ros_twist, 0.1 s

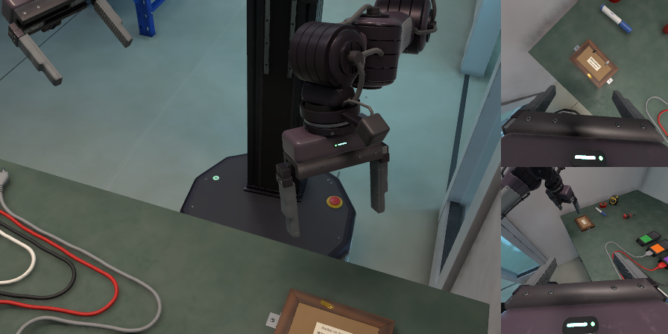R 465 -161 264, 36 75 -56, 90 -44 -2, 110. L 565 213 156, 29 20 -93, 57 -82 0, 109. Camera 1029 224 694, -68 -18 -71, -26 96 0

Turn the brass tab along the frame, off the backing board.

finished: true
